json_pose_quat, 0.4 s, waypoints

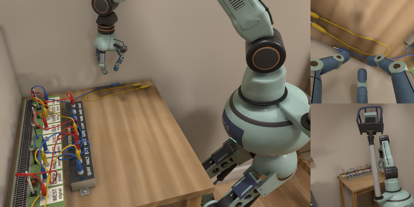R 446 -264 111, 6 -7 -100, 100 4 6, 29, tips 0 -34 146, 15 9 147, -15 8 147. Base. Camera 557 744 612, -24 -80 -55, -96 29 0
{"arm": {"position": [0.446, -0.264, 0.111], "rotation": [0.047, 0.692, 0.721, -0.003], "gripper": 0.029, "thumb": [0.000, -0.034, 0.146], "index": [0.015, 0.009, 0.147], "middle": [-0.015, 0.008, 0.147]}, "base": [0.000, 0.000, 0.000]}

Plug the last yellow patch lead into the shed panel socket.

{"arm": {"position": [0.352, -0.282, 0.071], "rotation": [0.026, 0.710, 0.703, -0.045], "gripper": 0.030, "thumb": [0.000, -0.034, 0.147], "middle": [-0.015, 0.009, 0.147]}}
